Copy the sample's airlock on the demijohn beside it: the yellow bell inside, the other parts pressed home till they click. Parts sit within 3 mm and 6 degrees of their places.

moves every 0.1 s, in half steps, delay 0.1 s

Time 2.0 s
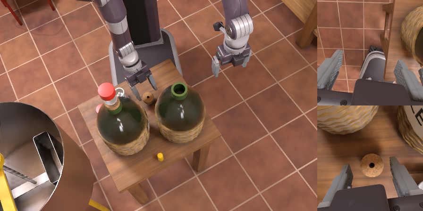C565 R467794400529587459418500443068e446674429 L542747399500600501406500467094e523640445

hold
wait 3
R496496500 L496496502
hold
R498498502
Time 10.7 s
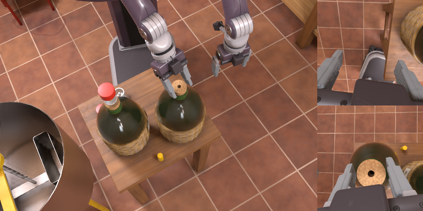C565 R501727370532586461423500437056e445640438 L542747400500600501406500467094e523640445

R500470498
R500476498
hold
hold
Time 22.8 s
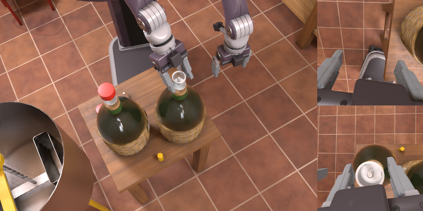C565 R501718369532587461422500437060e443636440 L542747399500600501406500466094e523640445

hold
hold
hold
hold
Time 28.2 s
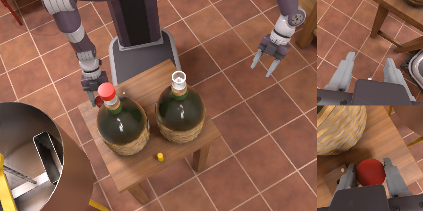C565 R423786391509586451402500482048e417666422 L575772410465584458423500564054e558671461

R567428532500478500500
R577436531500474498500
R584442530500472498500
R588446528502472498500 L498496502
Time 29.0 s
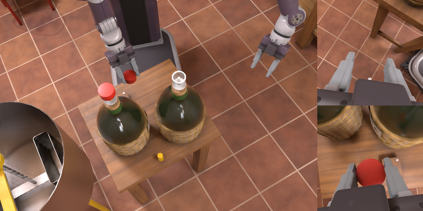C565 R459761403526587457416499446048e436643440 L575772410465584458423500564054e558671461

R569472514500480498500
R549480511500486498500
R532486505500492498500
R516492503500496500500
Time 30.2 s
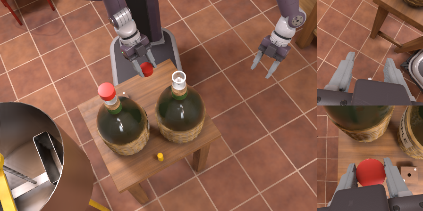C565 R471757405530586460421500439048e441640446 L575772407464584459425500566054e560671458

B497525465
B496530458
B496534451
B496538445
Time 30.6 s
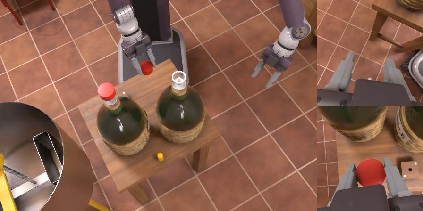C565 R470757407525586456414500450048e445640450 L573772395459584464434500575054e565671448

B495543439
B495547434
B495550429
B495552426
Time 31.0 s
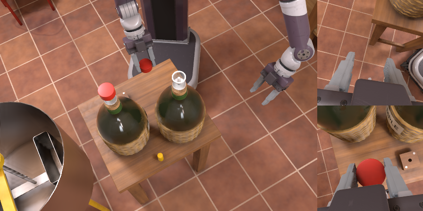C565 R469756409517586453406500465048e451640455 L569772380454584471447500585054e569671436

B495555422
B495556420
B495557419
B495558418
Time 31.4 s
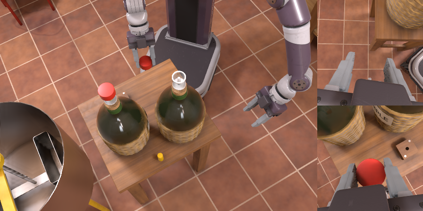C565 R469757413504586450400500491048e464640463 L557772358448584485472500596054e572671410

B495559417
B495558418
B495556420
B495555422
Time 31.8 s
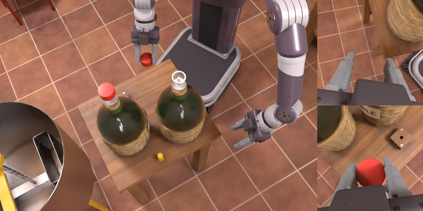C565 R469757416491586450401500517048e477640466 L541772341445584498497500600054e568671387

B495552426
B495549429
B495546434
B495544439
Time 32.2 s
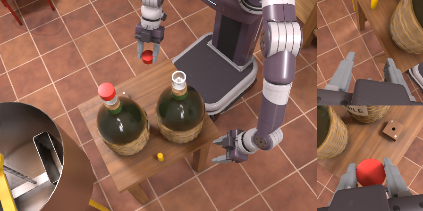C565 R470757419481586453407500537048e488640466 L524772330446584510519500598054e560671370

B496539445
B496534451
B496529458
B497525465
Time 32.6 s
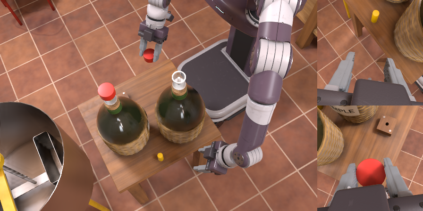C565 R471757421474586457414500551048e496640464 L510772325449584518533500594054e553671358

B498519473
B498513481
B498508489
hold
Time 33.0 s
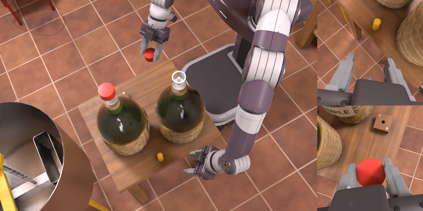C565 R471757421471586459417500556048e499640463 L505772323450584521539500592054e549670354

hold
hold
hold
hold
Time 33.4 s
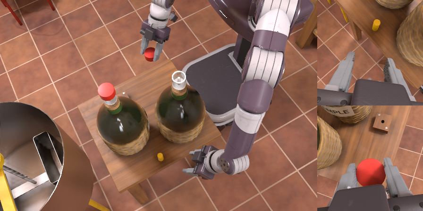C565 R471757421471586459417500556048e500640463 L505772323450584521539500592054e549671354

hold
hold
L491504507500502500500
L479514515500504500500
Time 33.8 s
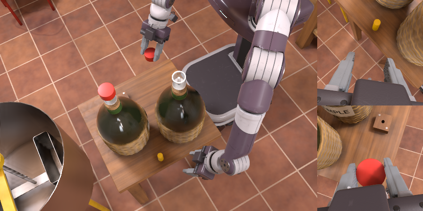C565 R471757421471586459417500556048e500640463 L504773324450584522540500592054e549671354

L463526522498506499500
L450536528498508499500
L438546536500510500500
L430550541498512499500
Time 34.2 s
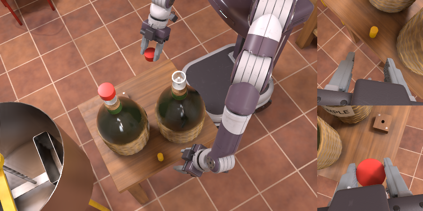C565 R471757421471586459417500556048e500640463 L494781329452584525545500589054e541679355

L436546537498512499500
L449540531498508499500
L465530523497506501500
L479518515499504502500
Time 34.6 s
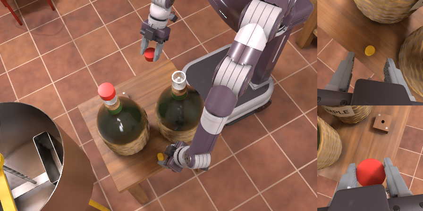C565 R471757421471586459417500556048e500640463 L482790336455585527552500586054e533688359

L491506507
hold
hold
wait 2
L493504506498500499487
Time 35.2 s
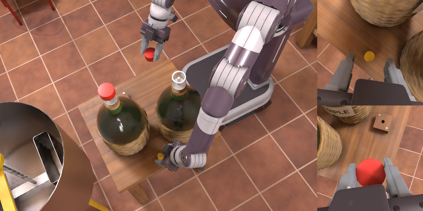C565 R471757421471586459417500556048e500640463 L481791337454585528552500585054e532690359

L485510511
L481516514500500500500
L482520512
L488518508
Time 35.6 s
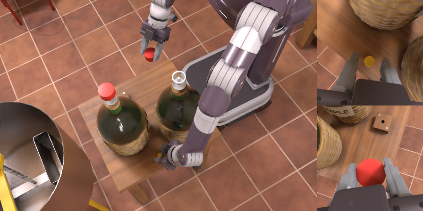C565 R471757421471586459417500556048e500640463 L478794338455585528552500585041e530692360

L495512507
L499504504
hold
hold
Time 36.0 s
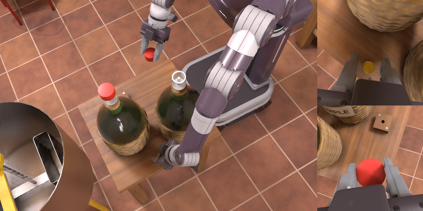C565 R471757421471586459417500556048e500640463 L476797339455585528552500585041e529696361

L501498503500500500460
hold
hold
hold
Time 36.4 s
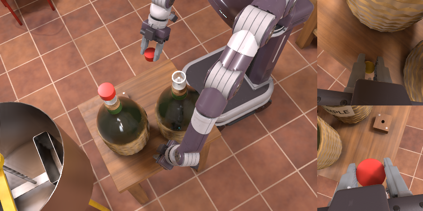C565 R471757421471586459417500556048e500640463 L477797339455585528552500585019e529696361

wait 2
L501482503
L501466503
L502448501
L504434501
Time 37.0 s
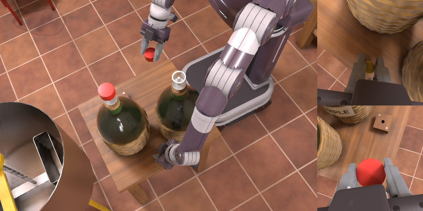C565 R471757421471586459417500556048e500640463 L476794339454585527552500585019e529692361

L508414501
L510402502
L511396504
L510394506
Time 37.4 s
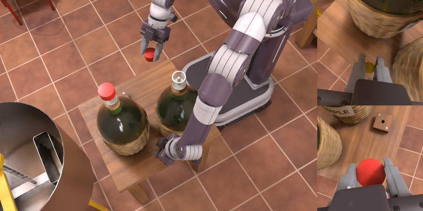C565 R471757421471586459417500556048e500640463 L478774339454585527552501586019e532671362

L514394508503500499500
L516396509501496498500
L515396510500486500500
L516396515502478501500
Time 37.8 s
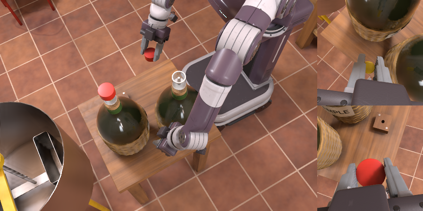C565 R471757421471586459417500556048e500640463 L481752340454585525549501587019e536651368

L519398518503474499500
L520398519503474499500
L522400522502474501500
L523402524500474500500
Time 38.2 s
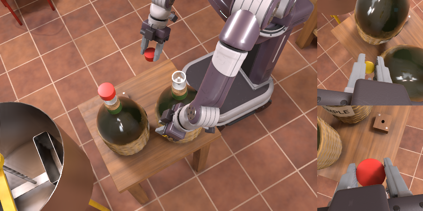C565 R471757421471586459417500556048e500640463 L484733343450585517533500594019e542637377

L525404529501474498500
L526404536503474499500
L528408543502474501500
L531416551501474498500
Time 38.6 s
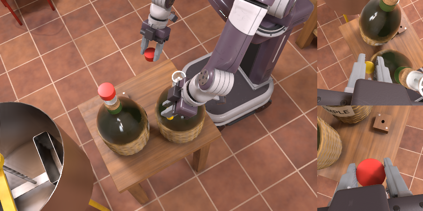C565 R471757421471586459417500556048e500640463 L490709350447584505510501599019e554619396

L533428563501474498500
L532442571503474499500
L528466571502480501500
L519490566502488501500
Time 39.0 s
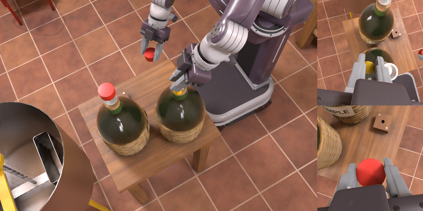C565 R471757421471586459417500556048e500640463 L497696363447584494490500600019e566612415

L512504550
L506508533501500498500
L502504516
L501500507
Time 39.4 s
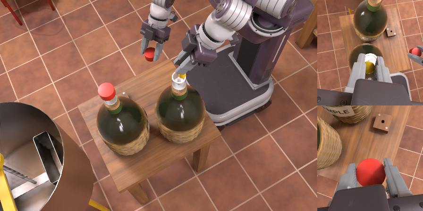C565 R471757421471586459417500556048e500640463 L499696372447585493487500599019e569611420

hold
hold
L492500503
L486504503
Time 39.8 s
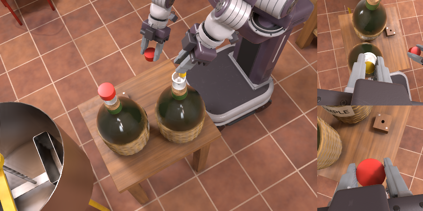C565 R471757421471586459417500556048e500640463 L498697372447585493487500599019e569611420

L488510502
L493516501e490498487
L497520503
L501526503
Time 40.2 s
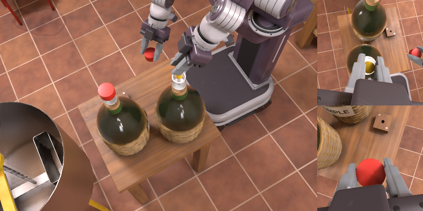C565 R471756421471586459417500556048e500640463 L496700372447585493487500599019e567611418

L501530503
L502530501
L501526503
L501520503
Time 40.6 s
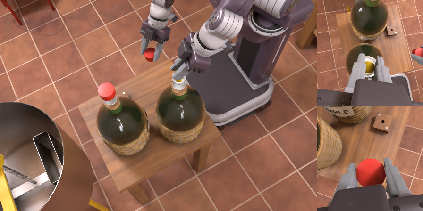C565 R471757421471586459417500556048e499640463 L496707372447585493487500599019e564613415

L501512503
L503506503
L502500501
hold
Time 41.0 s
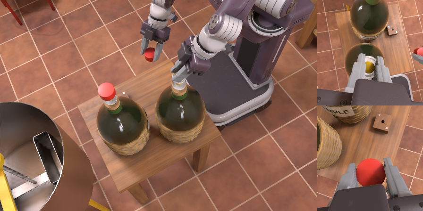C565 R471757421471586459417500556048e499640463 L496709373447585493487500599019e563614414

hold
L501500503500500500522
hold
hold
hold
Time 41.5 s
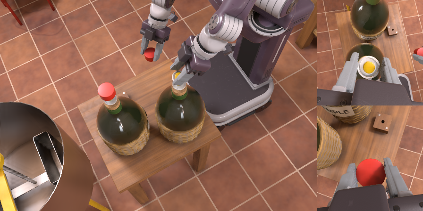C565 R471757421471586459417500556048e499640462 L496709372447585493487500599041e563614414

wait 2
R503486497500498500504 L506488502
R506472491 L515472500
R511456487500496500500 L532460489
R514442480500494500500 L551460475500502500500
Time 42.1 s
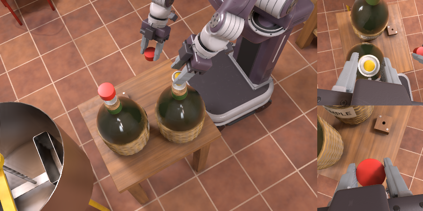C565 R472753420472586458417500556048e502636464 L498705372447585493487500599041e567613417

R518428471500492500500 L571470457499506497500
R521418463500490500500 L583484443500510494500
R523414458500488500500 L585500433500512494500
R523418458501488498500 L580512433500512494500
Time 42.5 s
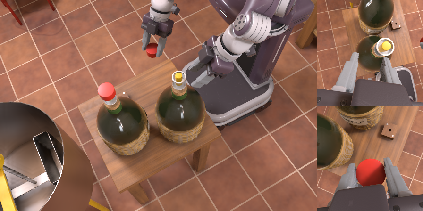C565 R476736413474586456413499550048e509625470 L514700362448586497493500600041e568612414

R520438465501492498500 L557514449
R517458474500494500500 L532510469497504497500
R514470480498494499500 L520508482
R513470484500496500500 L519506486499502497500
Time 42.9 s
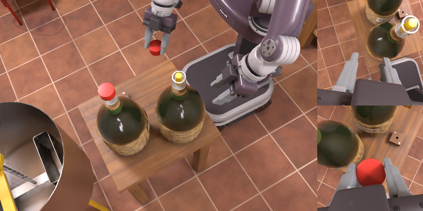C565 R480724406478587455410500545048e513621473 L524703352450586499498500600041e568614407

R511470483499496502500 L519506484
R516460472499494502500 L518506481501502498500
R525442454500490500500 L516508481499504497500
R534434442500486500500 L512506485
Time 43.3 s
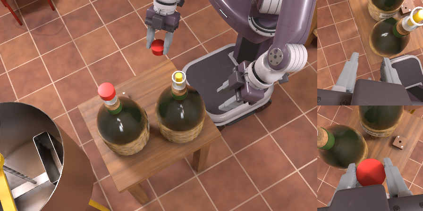C565 R483716400479586454409499541048e516619474 L528704348451587500500499600041e568615403

R537436435500486500500
R540446428498486499500
R541460424498484499500
R540476428498486499500 L501498503
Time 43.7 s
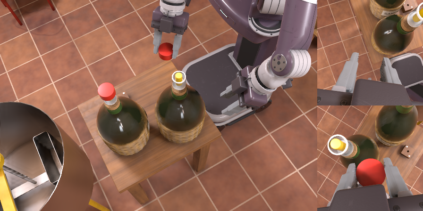C565 R491704385484587453405499531048e519620469 L529705346451587500501500600041e568615402

R536490437498488499500
R527498453498492499500
R517502468498494499500
R511504483
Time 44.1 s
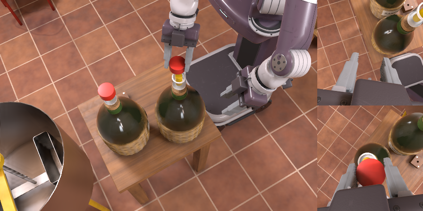C565 R498702372488587452403499523048e520624462 L530705346451587500501500600041e568615402

hold
hold
hold
R496502499
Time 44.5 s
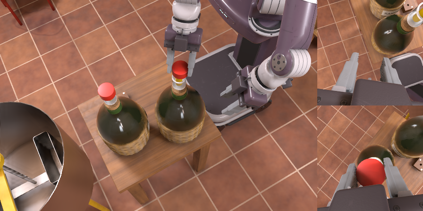C565 R499703371488586451403500522048e520624461 L530705346451587500501500600041e568615402

R491504494
R493508497
R497512501
R499514502
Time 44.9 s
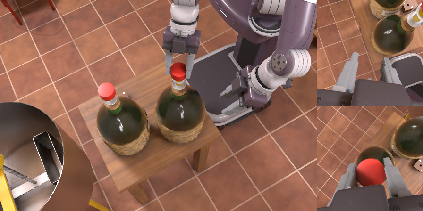C565 R498704369489587451403500522048e519625460 L530705346451587500501500600041e568615402

R501512503
R501510503
R501508503
hold
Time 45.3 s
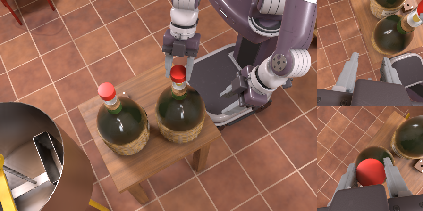C565 R498707369488586451403500522048e519626459 L530705346451587500501500600041e568615402

R499500502
R500500500
R500502500
R500504500
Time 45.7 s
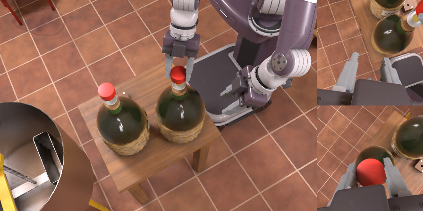C565 R498708369488587451403500522048e519627458 L530705346451587500501500600041e568615402

R499502502
R500500504
hold
hold
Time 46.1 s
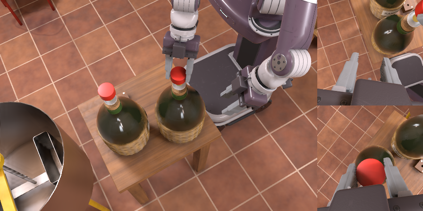C565 R498708369488586451403500522048e519627458 L530705346451587500501500600041e568615402

R499504502
R499510502
R499512502
R499514502
R499516502
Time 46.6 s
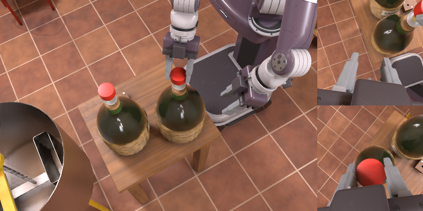C565 R498709369488586451403500522048e519627458 L530705346451587500501500600041e568615402

R497518501
hold
hold
R499512504
R499508504502502501519
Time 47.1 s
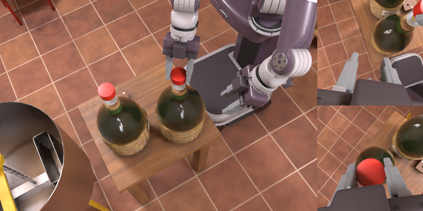C565 R498709369488586450403500522048e519627458 L530705346451587500501500600041e568615402

hold
hold
R500496504
R500494504
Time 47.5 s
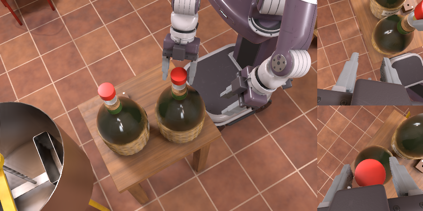C565 R498711369488586451403500523067e519628458 L529705346451587500501500600041e568615402

R501484507
R504472512
R508456529
R511446548
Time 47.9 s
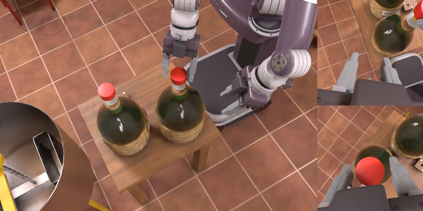C565 R498708370488586451403499523067e519626459 L529705346451587500501500600041e568615402

R516442569
R521446582
R522458586
R519472581
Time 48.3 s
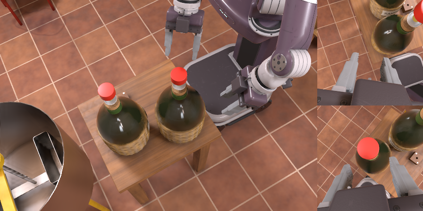C565 R502695386488586450403499523067e524614478 L530705346451587500501500600041e568615402

R514484562
R510490540
R504496521
hold
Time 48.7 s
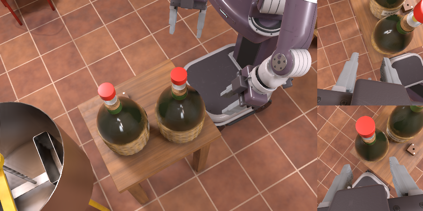C565 R505691397488586450403499523067e526611487 L530705346451587500501500600041e568615402

hold
hold
hold
hold
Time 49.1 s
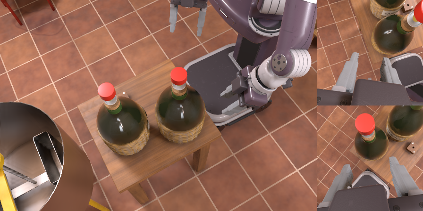C565 R505692397488586451403499523067e526611487 L530705346451587500501500600041e568615402

hold
hold
hold
hold
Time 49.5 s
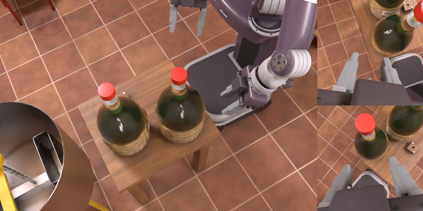C565 R505692397488586451403499523067e526611487 L530705346451587500501500600041e568615402

hold
hold
hold
hold
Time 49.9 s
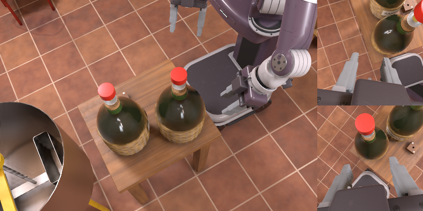C565 R505692397488586451403499523067e526611487 L530705346451587500501500600041e568615402

done
